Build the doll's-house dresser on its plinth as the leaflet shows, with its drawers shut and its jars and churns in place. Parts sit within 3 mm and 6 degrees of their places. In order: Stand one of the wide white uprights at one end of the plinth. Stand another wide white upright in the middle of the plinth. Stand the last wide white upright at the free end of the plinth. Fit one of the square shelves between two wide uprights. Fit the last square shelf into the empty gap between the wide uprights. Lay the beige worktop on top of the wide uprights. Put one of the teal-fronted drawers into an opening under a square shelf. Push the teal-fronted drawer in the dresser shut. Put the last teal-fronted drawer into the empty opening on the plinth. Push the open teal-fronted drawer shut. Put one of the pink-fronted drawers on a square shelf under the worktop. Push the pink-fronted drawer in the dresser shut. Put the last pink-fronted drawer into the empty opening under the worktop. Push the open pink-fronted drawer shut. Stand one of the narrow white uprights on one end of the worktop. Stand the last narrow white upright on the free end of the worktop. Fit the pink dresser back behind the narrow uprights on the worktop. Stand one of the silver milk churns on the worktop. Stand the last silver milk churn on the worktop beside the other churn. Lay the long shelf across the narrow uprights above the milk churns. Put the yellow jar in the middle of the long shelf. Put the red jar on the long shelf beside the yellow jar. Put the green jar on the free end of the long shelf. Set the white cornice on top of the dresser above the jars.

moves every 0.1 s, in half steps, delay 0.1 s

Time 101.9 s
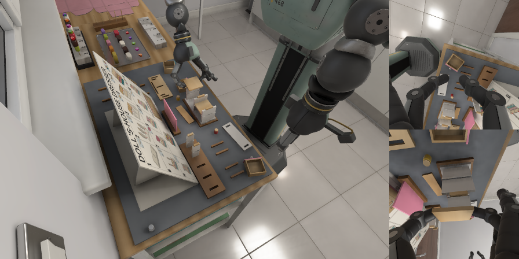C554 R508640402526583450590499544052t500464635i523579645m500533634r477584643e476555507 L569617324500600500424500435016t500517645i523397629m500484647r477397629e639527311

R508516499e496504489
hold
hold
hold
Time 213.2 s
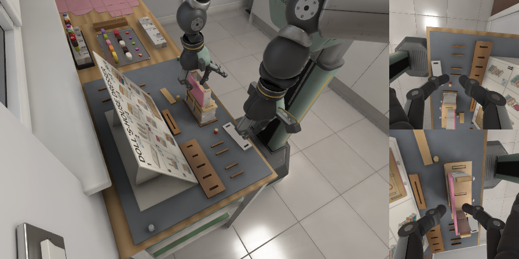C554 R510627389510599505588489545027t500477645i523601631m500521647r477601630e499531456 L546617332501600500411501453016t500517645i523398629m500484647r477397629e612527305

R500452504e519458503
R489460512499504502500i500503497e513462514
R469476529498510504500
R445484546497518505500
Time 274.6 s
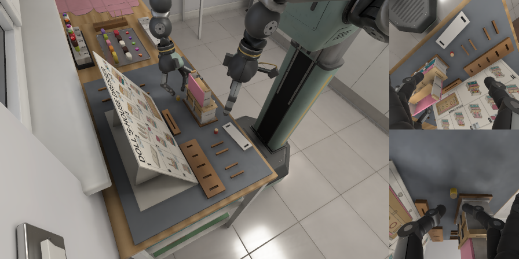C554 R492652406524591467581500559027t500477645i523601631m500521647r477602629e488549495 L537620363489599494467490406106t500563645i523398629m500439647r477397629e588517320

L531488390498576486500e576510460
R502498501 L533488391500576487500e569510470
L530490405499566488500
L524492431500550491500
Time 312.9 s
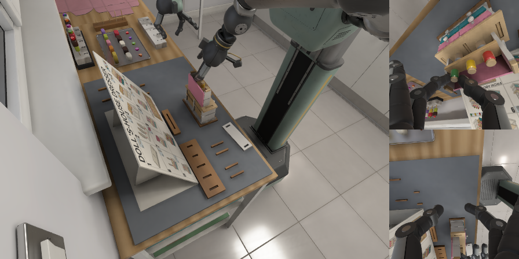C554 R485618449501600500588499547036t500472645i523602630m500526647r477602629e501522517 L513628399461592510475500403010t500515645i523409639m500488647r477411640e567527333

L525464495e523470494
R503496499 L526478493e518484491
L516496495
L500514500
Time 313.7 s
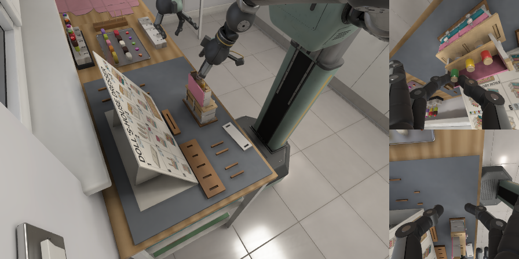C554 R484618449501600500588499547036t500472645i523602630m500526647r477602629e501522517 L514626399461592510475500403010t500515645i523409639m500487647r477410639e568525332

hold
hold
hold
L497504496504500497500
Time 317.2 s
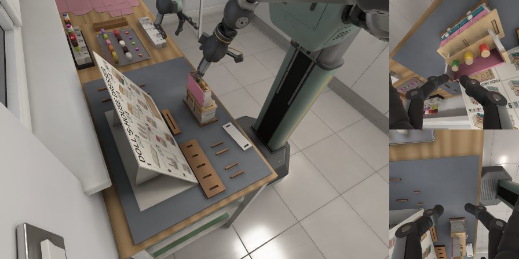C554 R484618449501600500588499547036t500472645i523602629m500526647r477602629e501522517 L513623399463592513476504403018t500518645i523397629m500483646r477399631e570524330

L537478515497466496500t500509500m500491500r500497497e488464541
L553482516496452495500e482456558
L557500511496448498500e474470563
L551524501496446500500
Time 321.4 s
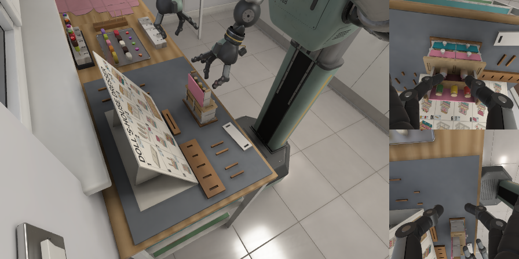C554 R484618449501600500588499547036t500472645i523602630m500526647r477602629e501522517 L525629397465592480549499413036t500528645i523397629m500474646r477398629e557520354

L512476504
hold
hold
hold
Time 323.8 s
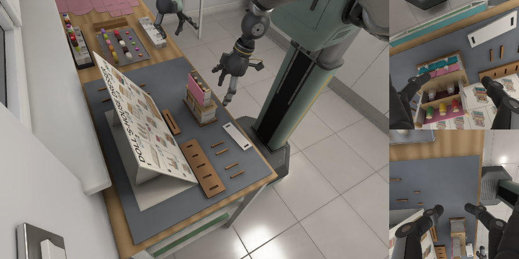C554 R484618449501600500588499547036t500472645i523602630m500526647r477602629e501522517 L535635386477596486504487401086t500557645i523397629m500453646r477398629e564522339

L525530461497540485500t500491500m500512487
L525530461498542486500t500491498m500504493e525518459
L525532459497542487500t500491495m500503493
L525530459497542487500t500491492m500501497
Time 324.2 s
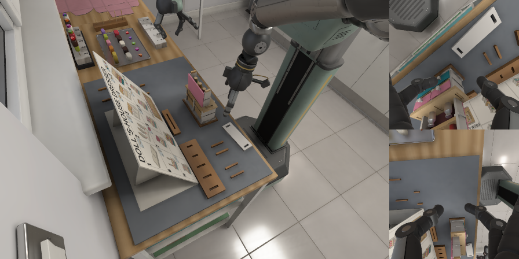C554 R484618449501600499588499547036t500472645i523602630m500526647r477602629e501522517 L540642378485598490472486405064t500548645i523397629m500466635r477398629e569527330

L525530461500542487500t500491489
L525530461502542487500t500494492e532538456
L525532461502542487500t500496494e533546454
L524530463502540487500t500498496e532554456
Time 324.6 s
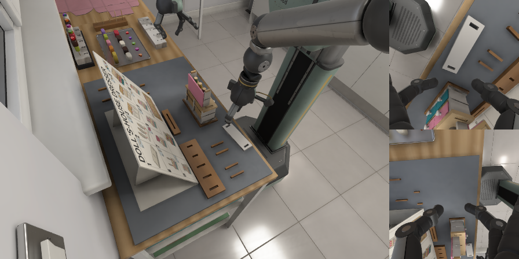C554 R484618449501600499588499547036t500472645i523602630m500526647r477602629e501522517 L545649369492600495442491419052t500537634i523397629m500467632r477398629e575533321

L523528464503538490500t500499500m500502500e534550459
L522526466502536492500t500499503i500504503m500505499r500502502e528534472
L517524475501528494500t500500499i500500501m500499500r500500499e518524482
L510524485503520495500t500499498m500498500e512528486
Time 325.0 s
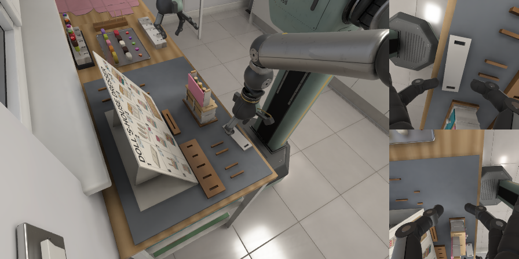C554 R485618448501600500588499547036t500472645i523602629m500526647r477602629e501522517 L550655362499600498422498438048t500535633i523399630m500470632r477398630e583542312

L506520492e508530488
L505514496500504500500r500496496e503528495
L503508499r500496496e498516499
Lr500496496e496504503
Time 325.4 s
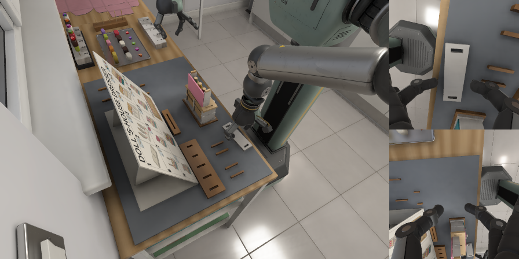C554 R485618449501600500588499547036t500472645i523602630m500526647r477602629e501522517 L551660360501600499418500443050t500534631i523398630m500467632r477401632e585548309

hold
hold
hold
Lr500496496
R509498491499500502500
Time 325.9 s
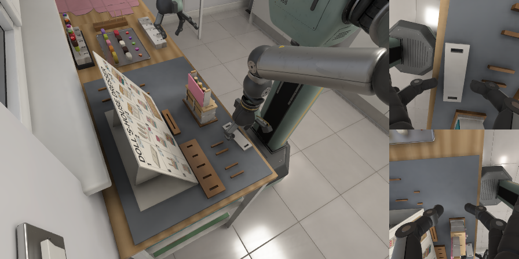C554 R485618449501600500588499547036t500472645i523602630m500526647r477602629e501522517 L551660360500600499418500443050t500534630i523398630m500467632r477401633e585548309

R517496475498500504500
R531494453496502507500 Lr500496496
R543494430495502511500
R550492416495500511500
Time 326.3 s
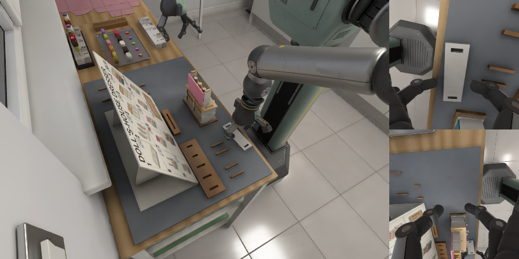C554 R489617441497600498589504546036t500472645i523602630m500526647r477602629e501521513 L551660361500600499418500443050t500534630i523398630m500467632r477402633e585548309

R555494411495500511500e494476416
R555494411494500512500e499476410 Lr500496496
R555496411494500512500e503482407
R555498409492500512500e505488402
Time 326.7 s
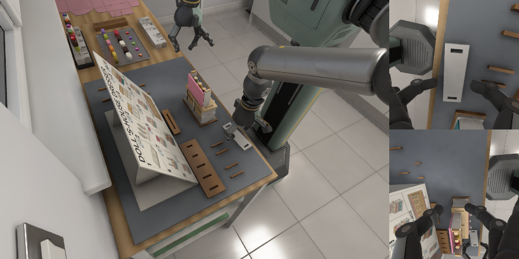C554 R500616422488599494588514546036t500472645i523602629m500526647r477602629e499516496 L551660360500600499418500443050t500534630i523398630m500467632r477402633e585548309

R553498410492500512500e511490400
R550500411494500512500e517492396 Lr500494494
R547506416495500511500e522498401
R537516423492500512500e522506408
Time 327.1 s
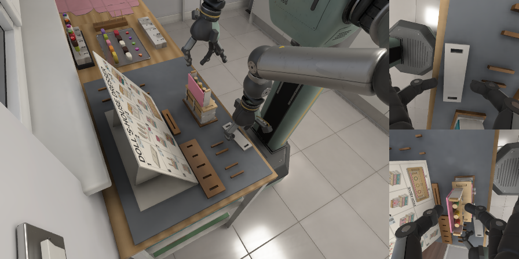C554 R511616402479597489586523545036t500472645i523602629m500526647r477602629e502513474 L551660360500600499418500443050t500534630i523398630m500467632r477402633e585548309

R520528430490500515500 Lr500496496
R506536449493500514500
R500538473495500509500
R498528490
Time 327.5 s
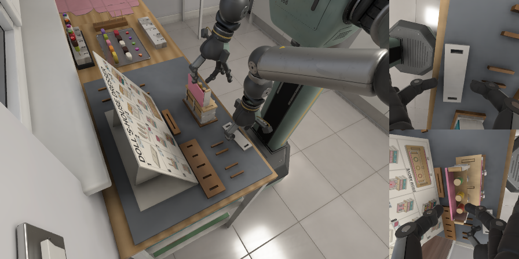C554 R515623388470594485584533543036t500472645i523602630m500526647r477602629e507516455 L551660360500600499418500443050t500534630i523398630m500467632r477401633e585548309

hold
Lr500496496
hold
hold
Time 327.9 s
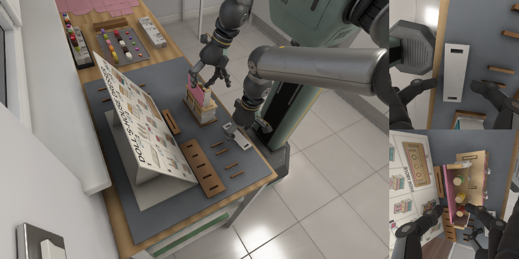C554 R514626387470594484584534543036t500472645i523602630m500526647r477602629e507518453 L551660360500600499418500443050t500534630i523398630m500467632r477402633e585548309

hold
Lr500496496
R499500506
hold
hold
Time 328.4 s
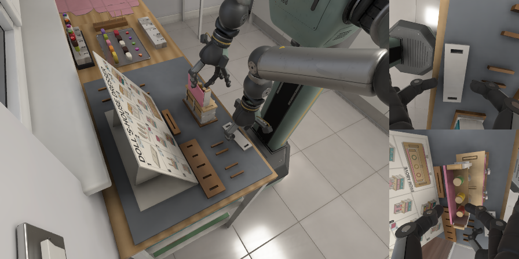C554 R514626387470594484584534543036t500472645i523602629m500526647r477602629e507518453 L551660360500600499418500443050t500534630i523398630m500467632r477402633e585548309

Lr500496496
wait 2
R499502502
R496506500 Lr500496496
R496506498
R496504498
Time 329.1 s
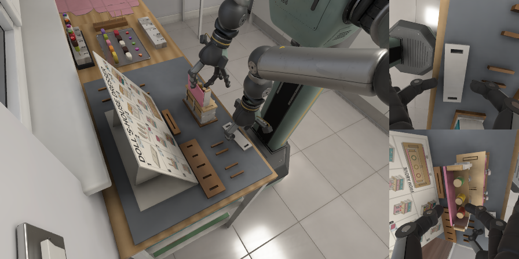C554 R513626387470594484584534543036t500472645i523602630m500526647r477602629e506519453 L551660360500600499418500443050t500534630i523398630m500467632r477402633e585548309

R496502500
R496500503
R497498505 Lr500496496
hold
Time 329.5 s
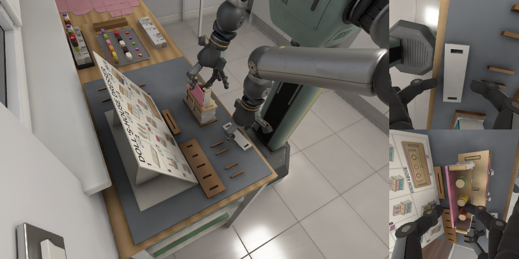C554 R512627387470594484584534543036t500472645i523602630m500526647r477602629e506520453 L551660360500600499418500443050t500534630i523398630m500467632r477403634e585548309

hold
hold
R500498504
Lr500496497
R500498504
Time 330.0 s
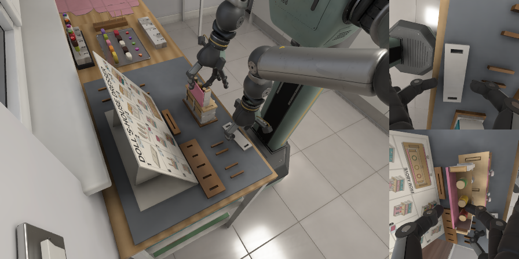C554 R512627387470594484584534543036t500472645i523602629m500526647r477602629e506520453 L551660360500600499418500443050t500534630i523398630m500467632r477403634e585548309

hold
Lr500496496
hold
Lr500496497
R505492503
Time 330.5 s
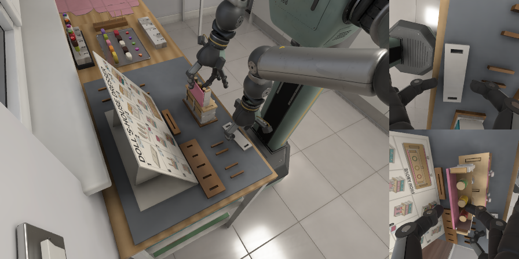C554 R512627387470594484584534543036t500472645i523602630m500526647r477602629e506520453 L551660360500600499418500443050t500534630i523398630m500467632r477401632e585548309

R510482503
R512460504
R508444506
R499448520501500498500e505470534
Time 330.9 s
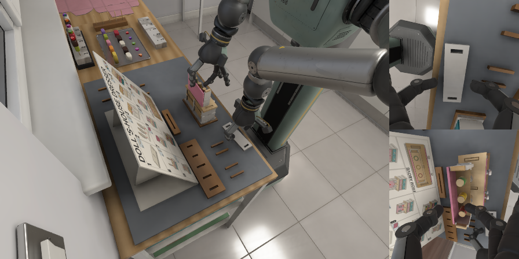C554 R513623387470594484584534543036t500472645i523602629m500526647r477602629e507517454 L551660360500600499418500443050t500534630i523398630m500467632r477397629e585548309

R489466535503500495500e494480546
R473484561505500491500e478494570
R460498583506500488500e468506589
R453502597506500485500e467512604
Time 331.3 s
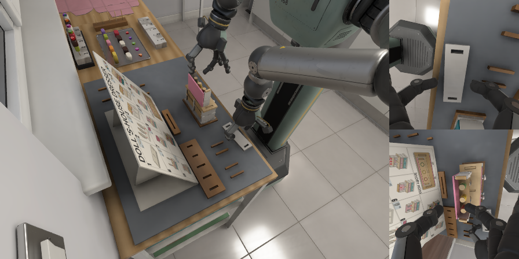C554 R511615394473595486585531544036t500472645i523602629m500526647r477602629e505512465 L551660360500600499418500443050t500534630i523398630m500467632r477397629e585548309

R453502600507500486500e474514608
R454502602507500486500e482518605
R455504601507500486500e490520603 L502498501
R453502600507500486500e496520599
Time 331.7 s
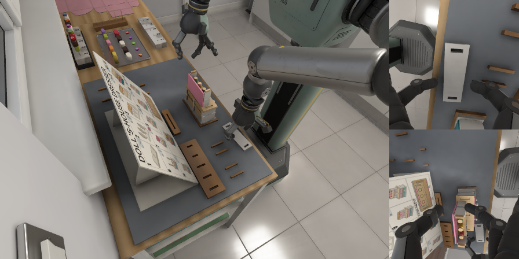C554 R500616416484598490587519545036t500472645i523602629m500526647r477602629e500515489 L551660360500600499418500443050t500534630i523398630m500467632r477397629e585548309

R453504600510500485500e500522588
R454502598510500485500e506520577
R456502594507500486500e509518570
R466502575505500489500
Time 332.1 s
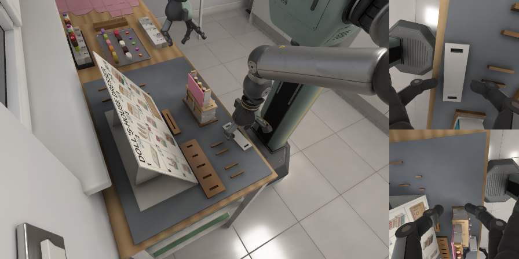C554 R490617437495600496589506546036t500472645i523602629m500526647r477602629e500520509 L551660360500600499418500443050t500534630i523398630m500467632r477397629e585548309

R476500551505500494500
R490500524
R499498506
R503498499
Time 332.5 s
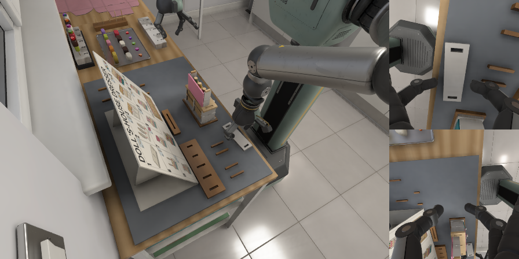C554 R484618449501600499589499546036t500472645i523602630m500526647r477602629e501522518 L551660361500600499418500443050t500534630i523398630m500467632r477397629e585548309

hold
hold
hold
R503498499
R504498497
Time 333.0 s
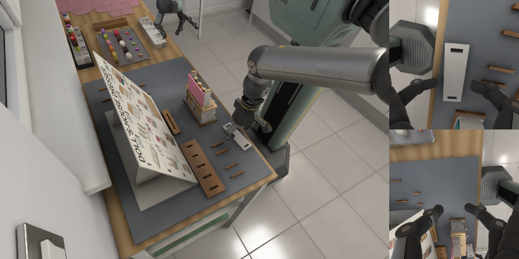C554 R485618449501600499589500546036t500472645i523602630m500526647r477602629e501522518 L551660360500600499418500443050t500534630i523398630m500467632r477397629e585548309

hold
hold
hold
L503516499
L504534497501500498500
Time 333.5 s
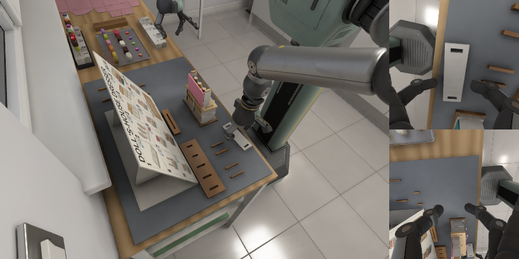C554 R485618449501600499589500546036t500472645i523602630m500526647r477602629e501522517 L551660360500600499418500443050t500534630i523398630m500467632r477397629e585548309

L503536499
L503526499
L504514500
hold
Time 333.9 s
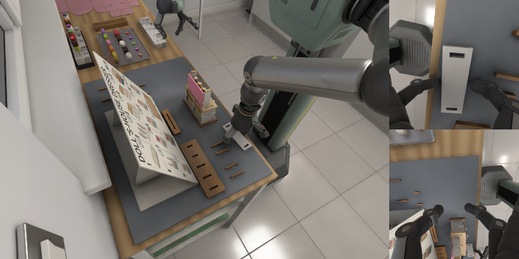C554 R485618449501600499589500546036t500472645i523602630m500526647r477602629e501522517 L551667360501600500418501443050t500534630i523398629m500467632r477397629e583553310

hold
hold
Lt500499499m500502499
L502504501t500495499m500505499
hold
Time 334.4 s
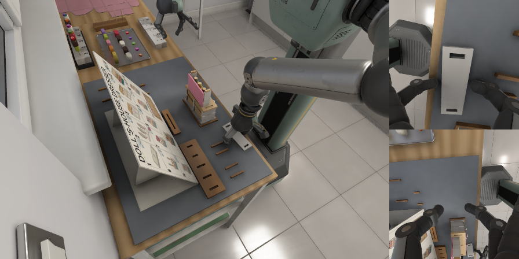C554 R485618449501600499589500546036t500472645i523602630m500526647r477602629e501522517 L551667360501600500418501443050t500534630i523398629m500467631r477397629e583553309

Lm500505500
Lm500505500
L503502499t500495500
Lt500494500m500505500
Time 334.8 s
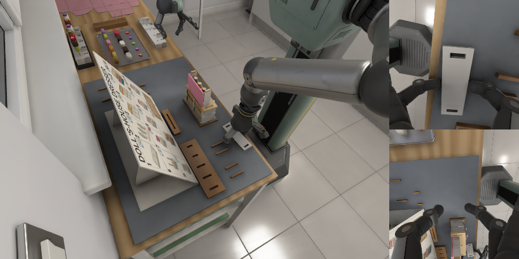C554 R485618449501600499589500546036t500472645i523602629m500526647r477602629e501522517 L551667360501600500418501443042t500530629i523398629m500471630r477397629e583553310

Lm500505500
Lt500501500m500502500
Lt500500499i500500501m500503499r500502501
Lt500498499i500504504m500507498r500506505
Lt500495498i500506505m500509497r500506505
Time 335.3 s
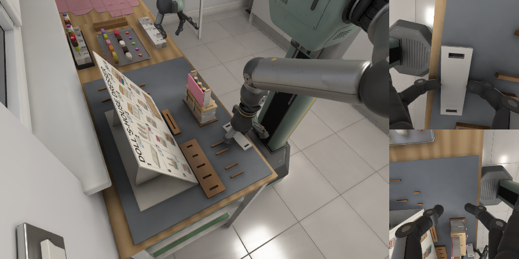C554 R485618449501600499589500546036t500472645i523602630m500526647r477602629e501522517 L551667360501600500418501443038t500528628i523397629m500473630r477398629e583553310

Li500508506r500506505
Lt500494498i500507506m500509497r500506505
L503502499t500494499i500507505r500506505
Li500507504r500507504
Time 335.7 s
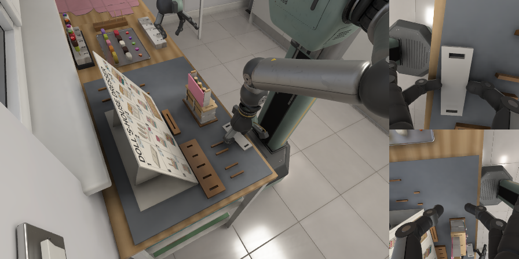C554 R485618449501600499589500546036t500472645i523602629m500526647r477602629e501522517 L551667360501600500418501443035t500527628i523406636m500474629r477405635e583553310

Li500507504r500507504
Li500507504r500507504
Li500507504r500507504
Li500507504r500507504
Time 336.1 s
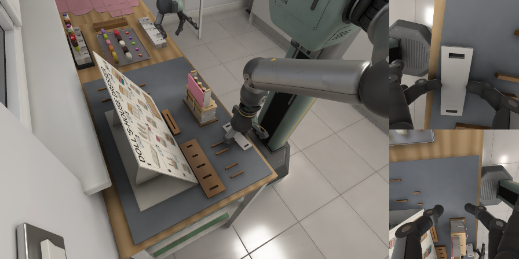C554 R485618449501600499589500546036t500472645i523602630m500526647r477602629e501522517 L551667360501600499418500443035t500527628i523414641m500474629r477413640e583553310

Li500506503r500507504
Lr500506503
hold
L504498500
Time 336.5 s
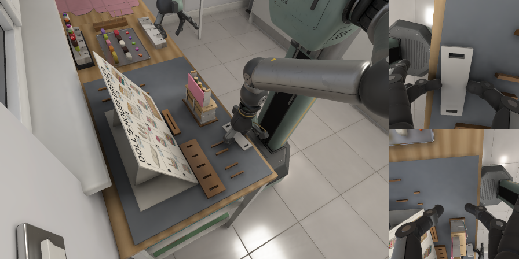C554 R485618449501600499589500546036t500472645i523602630m500526647r477602629e501522517 L551667360501600499418500443035t500527628i523421644m500474629r477421644e583553310

L504484500i500502501
L503466504
L497438514
L496414525500504500500
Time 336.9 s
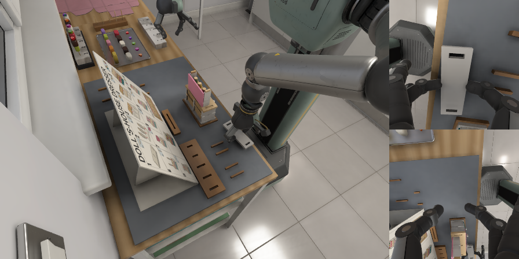C554 R485618449501600500589500546036t500472645i523602629m500526647r477602629e501522517 L551662361501600500418501443035t500527629i523422645m500474630r477422645e584551309

L494402533500506500500
L490400537500506500500e493432523
L479406541500504500500e485432533
L468410549500506500500
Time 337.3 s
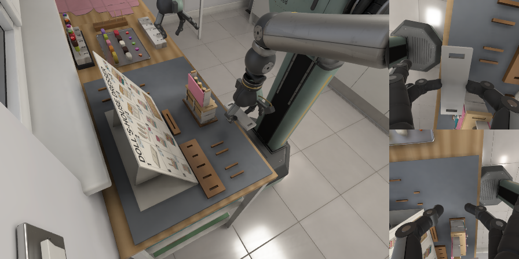C554 R485618449501600500589500546036t500472645i523602630m500526647r477602629e501522517 L549642368501600499416500446035t500527629i523422645m500474630r477422645e584539312

L456424556
L446432562500506500500
L439442566500506500500
L437454566500506500500
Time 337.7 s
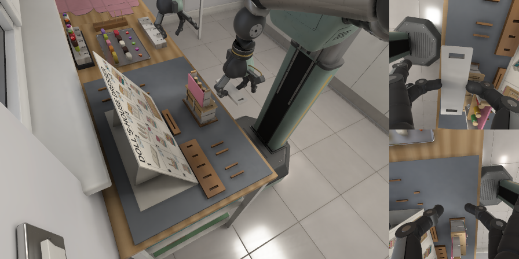C554 R485618449501600500589500546036t500472645i523602630m500526647r477602629e501522517 L538626380500600499413500450035t500527629i523422645m500474630r477422645e577527322

L435472566500506500500
L440490559e449494564
L460506538502502501500e465502543
L481512519502502501500
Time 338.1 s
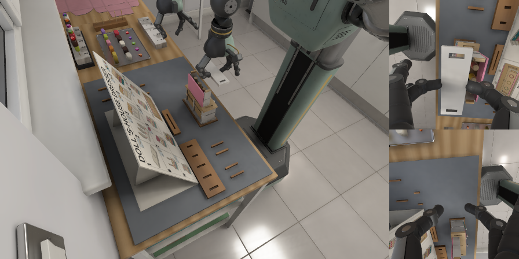C554 R484618449501600499589500546036t500472645i523602630m500526647r477602629e501522517 L524621393501600499412500453035t500527629i523422645m500474630r477422645e565524336

L495508506
hold
hold
hold
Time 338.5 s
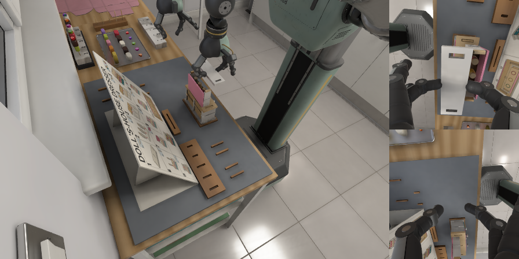C554 R485618449501600499589500546036t500472645i523602629m500526647r477602629e501522517 L522623395501600499412501453035t500527629i523422645m500474630r477422645e563524339

L489502490
L476504481
L469504477
L469504477502500501500
